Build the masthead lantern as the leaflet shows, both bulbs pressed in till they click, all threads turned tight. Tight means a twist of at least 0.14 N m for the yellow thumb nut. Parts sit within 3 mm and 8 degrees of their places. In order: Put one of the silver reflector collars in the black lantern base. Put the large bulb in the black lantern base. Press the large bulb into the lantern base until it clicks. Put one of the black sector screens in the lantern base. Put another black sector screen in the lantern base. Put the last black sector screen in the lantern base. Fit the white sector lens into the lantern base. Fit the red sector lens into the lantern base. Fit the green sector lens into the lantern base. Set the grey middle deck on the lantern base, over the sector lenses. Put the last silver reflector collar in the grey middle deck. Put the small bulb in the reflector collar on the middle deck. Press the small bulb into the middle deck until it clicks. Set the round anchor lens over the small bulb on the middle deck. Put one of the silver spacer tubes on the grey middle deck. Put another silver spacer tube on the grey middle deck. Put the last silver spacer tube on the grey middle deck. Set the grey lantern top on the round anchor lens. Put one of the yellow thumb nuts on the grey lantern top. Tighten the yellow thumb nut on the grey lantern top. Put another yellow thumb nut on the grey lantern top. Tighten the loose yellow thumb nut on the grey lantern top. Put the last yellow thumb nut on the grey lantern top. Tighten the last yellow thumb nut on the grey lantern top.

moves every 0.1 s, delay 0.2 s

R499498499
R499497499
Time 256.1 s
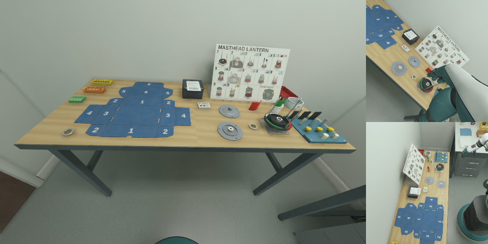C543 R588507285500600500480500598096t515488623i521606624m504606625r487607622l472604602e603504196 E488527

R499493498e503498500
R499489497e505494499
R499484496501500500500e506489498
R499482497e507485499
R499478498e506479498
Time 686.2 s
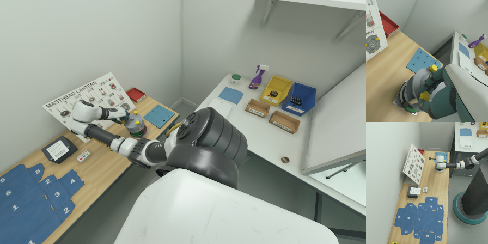C554 R408645355500600501560499580013t517532624i524559625m507562625r490543556l478541551e459614292 E431554

R504499498499454500500
R503499499500446500500m500501500
R501498500501444500500m500499500
R499498500501444501500
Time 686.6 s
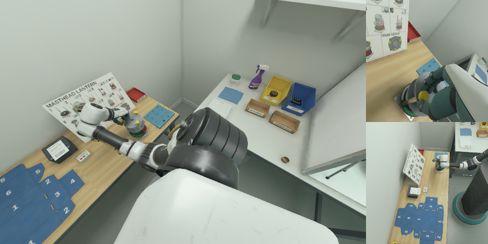C554 R409645355500600499520501598021t517529624i524563625m507566625r490543556l478541551e467620290 E431554

R499498500500445501500
R499498499500445501500
R499497499500444501500
R499497498500444501500
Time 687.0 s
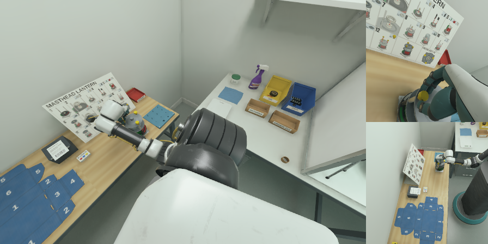C554 R408645355501600499448501585020t516528624i524563625m507565625r490543556l478541551e482626294 E431554

R499497498500445501500
R498497498500444501500
R498497498500444501500
R498497498500444501500
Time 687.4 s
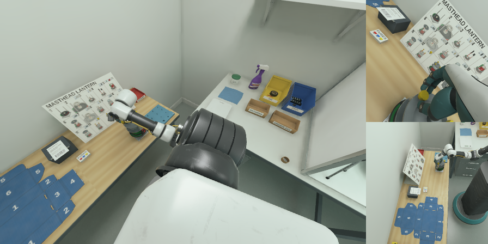C554 R408645355501600500404501527020t516528624i524563625m507565625r490543556l478541551e496623310 E431554

R499497497499444501500i500499499
R499496498499445501500
R499496497499445501500
R500497497499446501500i500498500
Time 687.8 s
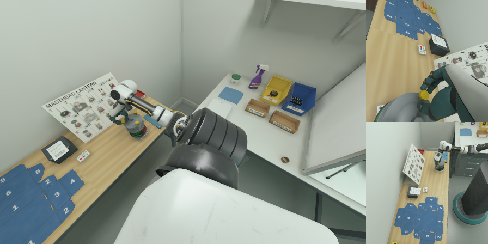C554 R407645355502600501411502454021t516528624i524563625m507565625r490543556l478541551e493614323 E431554

R501497496499453501500
R501497497499472501500
R501497498500489500500
hold
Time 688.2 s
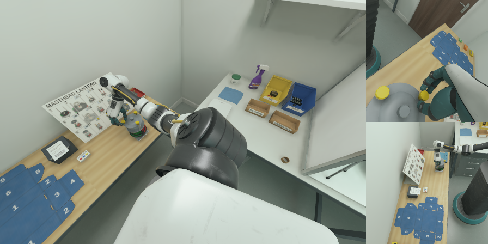C554 R408645354500600500460500409020t516528624i525562625m507565625r490543556l478541551e474604325 E431554

Ri500501500
R501498498t499503500i499499501m499497500r500498508l501498506
R500498498500503500500t500516496i498494499m499493498r500497509l501498508
R500498498500507500500t503536485i497484494m499484493r500499505l501499505
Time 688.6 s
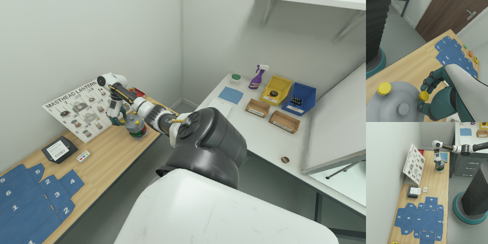C554 R408645354500600500464500407020t516529624i524562625m507565625r490543556l478541551e471602325 E431554

R501499498501522500500t507549469i496475488m499478487r500501498l500501499
R502498497501539501500t506545473i496477489m499481490r500500497l501501498
R502498496500551501500t506542476r500500497l501501498
R501498496500554501500t506539480i496479491m500483492r500500497l500501498
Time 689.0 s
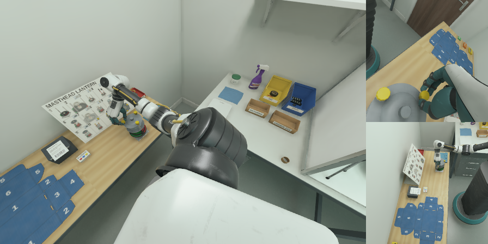C554 R408645354501600501446501416012t515534623i523560625m505560623r490541562l478540556e475605325 E431554

R500498495500555500500t507532485i494484494m501487494l500500498
R499498495500555501500t509525490i494489496m502491496r500501497l500500498
R498498495500554501500t509517494i495492497m503495498l500501498
R498498496500555501500t508511497i497494498m502497499r500501498l500501498
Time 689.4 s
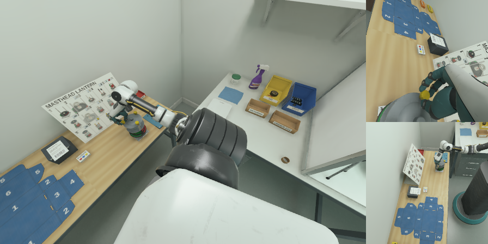C554 R408645354501600500404501474010t511535623i526559625m503559624r490541559l479541554e494614323 E431554

R497498496500555501500t507508498i498495498m502499499r500501498l500501498
R497498496500554500500t506506499i498496499m501500500
R497498497500554500500
R497498498501555500500t507510497i498493498m500497499r500500501l500500501
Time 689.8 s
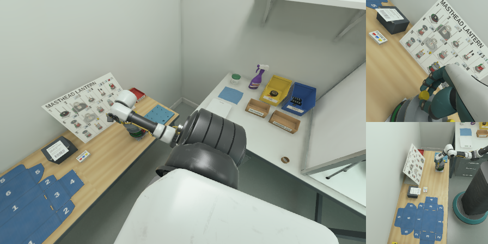C554 R407645354500600500411500546013t513533624i525561625m506560624r490542556l478542551e495623309 E431554

R497498498501556500500t507516495i498490497m500494498
R497498498501555500500t506517494i498490496m500493497r499500500
R497498499500555500500t506519493i498489496m500492497l501500500
R497498499500554500500r500501499
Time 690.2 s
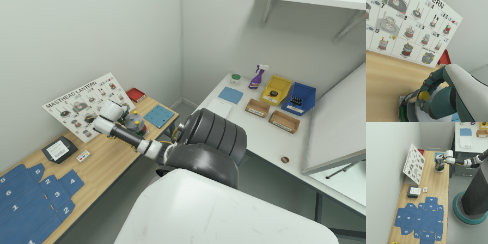C554 R407645354500600500467500594014t515532624i524561625m505561625r490542557l478542552e481626293 E431554

R498498499500554499500t506521492i498488495m500491496
R499498499500553499500t506522492
R500498499501539499500i497487495
R500497499t505524491i497486495m500490496
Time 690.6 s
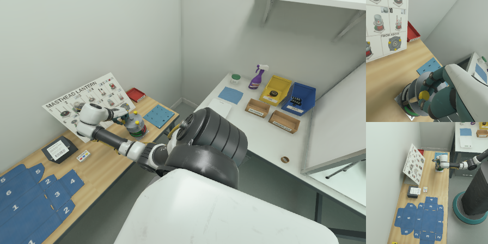C554 R407645354500600499539501592013t516533624i524561625m505561624r490543556l478542551e465620290 E431554

hold
hold
R500498499500498500500t503515495i498491497m500494497
R500498499500492500500t500503499i499498499m500499499
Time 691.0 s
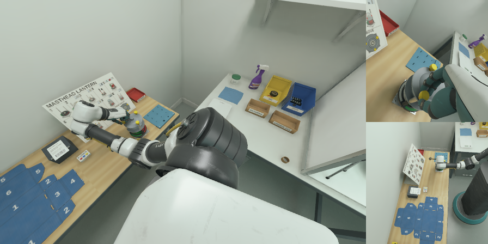C554 R408645354500600500560500580013t516533624i524561625m505560624r490543556l478542551e459614292 E431554

R501498499500475500500t500498500i500502500m500502500
R502498499500458501500t500497500i500503500m500504500
R503498499500448500500
R503498500500446500500
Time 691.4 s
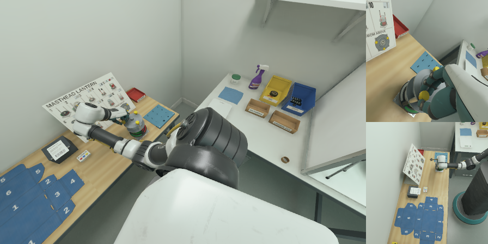C554 R408645354500600500541500591017t517531624i524563625m505562624r490543556l478542551e462617291 E431554

R501498500501446500500t499499500r500500501
R500499500501446500500r500499502l500499501
R500499500500446500500
R500499500500447500500i500501500r500499502l500499501
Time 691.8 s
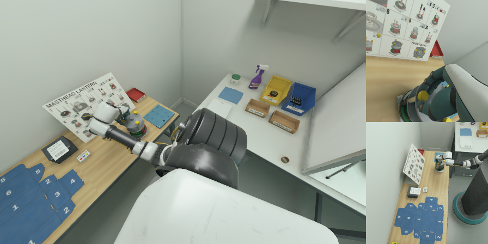C554 R408645355500600500468500595021t516529624i524565625m505564624r490543557l478542551e477625291 E431554

R499498499500446500500l500500502
R499498499499446500500r500500502
R499498499499445500500m501501501r500500502l500500502
R499499499499446500500
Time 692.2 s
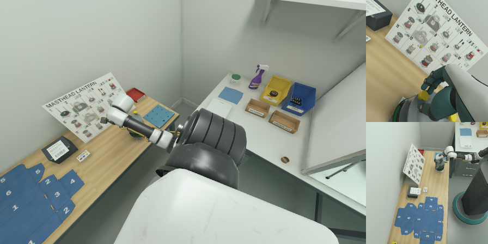C554 R408645355501600501413500549022t516528624i524565625m505564624r490542559l478541553e492625304 E431554

R499499499499446500500r500500502l500500502
R499498499499446500500
R499498499499446500500r500500502
R499498499499446500500
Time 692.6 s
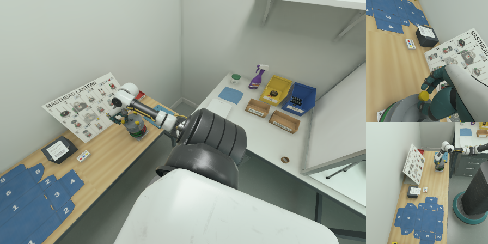C554 R407645355500600501403501476022t516528624i524565625m506565625r490542561l478541556e496617320 E431554

R500498498499445500500r500499501l501499501
R502497497499449500500r500499501
R502497496500466500500r500499501
Rr500500502l500500501
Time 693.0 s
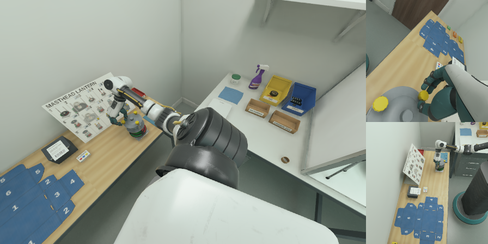C554 R407645354500600500444500417022t516528624i524565625m506565625r490541563l478540557e481607326 E431554

Rt499500500r500500502
R502498499500500500500l500499501
hold
R500498499
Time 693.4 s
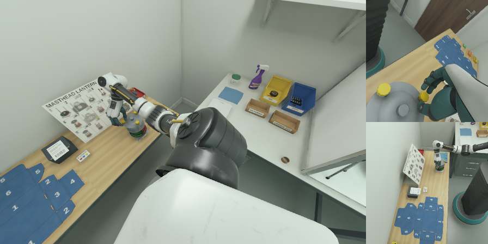C554 R408645354500600500463500407023t515527624i524565625m506565625r490541565l478540558e472603325 E431554

Rl500500501
R500498499500502500500t500505500i500495500m500495500
R501498499500505500500
R502499499500516500500t500501500i500501500m500500499
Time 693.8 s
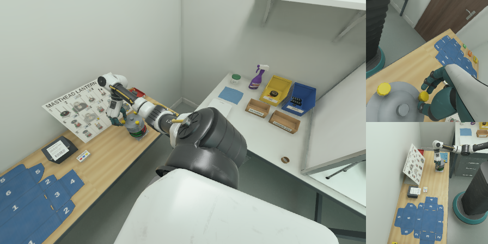C554 R408645354500600500463500407023t515528624i524565625m506565625r490541565l478539559e472603325 E431554

R503499497501534500500t501514495i499496498m500496497r500500499l501500499
R503499497501548500500t503529488i498488495m499489494r500500497l501500497
R502498496500553500500t506541478i497480492m499482491
R500497496499554501500t509546471i496477489m499477487r500500497l500500497
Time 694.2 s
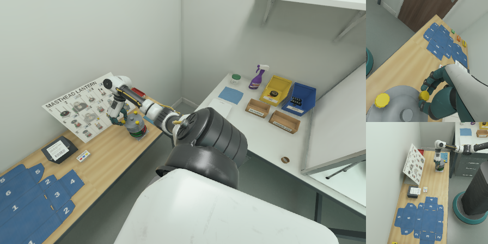C554 R408645354500600501435501424015t514532624i523562625m506562624r490541565l479539559e480607326 E431554

R499497495500554501500t510547470i496475489m499475487r500500497
R498497495500554501500t512545472i493479491l500501498
R497496496500554501500t512539477i492488495m500479490r499500497l501501498
R496497498500554500500t512533483i495489495m501482492l501501498
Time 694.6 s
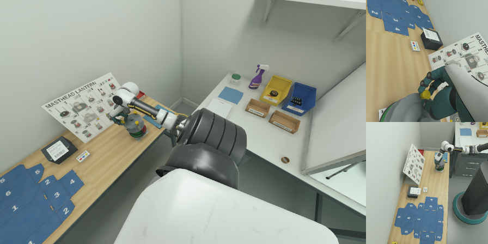C554 R408645353501600500401501487008t510536622i527555623m504562624r491541561l479540555e497616321 E431554

R496497498501554500500t512526489i495491496m500484493r500501497l500501498
R497497499501555500500t511520493i496495498m498487495l500500498
R497498500501554500500t508512497i497497499m501492497r500501497l500500498
R497498500500554499500t505507498i498498499m501495498l500501498
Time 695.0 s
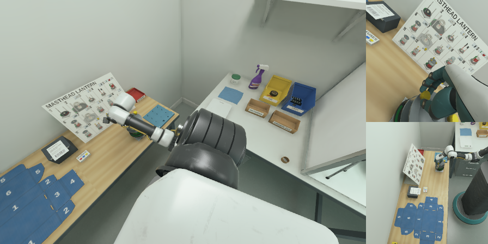C554 R408645354500600500418500558011t513534623i525559624m505562625r490541558l479541552e494625306 E431554

R497498499500554499500t503506498i499498499m501496498r499501499l500501499
R498498499501555499500t502508498r499502500
R498498500501554499500t502514496i498494498m500492497r500501501l500500501
R498498500500554499500t503523491i497489496m500488494
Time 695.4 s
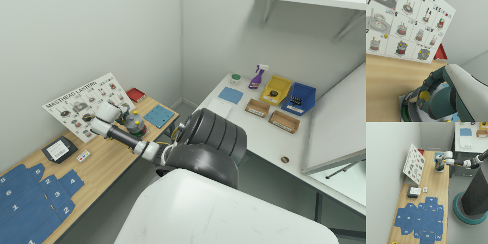C554 R407645354499600499479501598014t517533624i524561625m506561625r490542556l478542550e479626292 E431554

R500497499500554499500t504532486i497485494m500484492
R501497499501544499500t504531486m500485492
R501497499501524499500r500500499
Rt503529487i498486495m499486493
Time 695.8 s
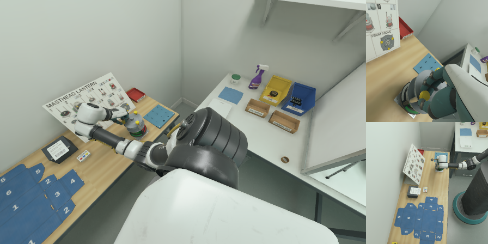C554 R408645355499600500549500587013t517533624i523561625m506561624r490543557l478542551e463618291 E431554

Rt503527488i498487495
Rt502524490i497488496m499488494
Rt501518494i498492497m500491496
R501497499500498500500t500506498i499497499m500497499
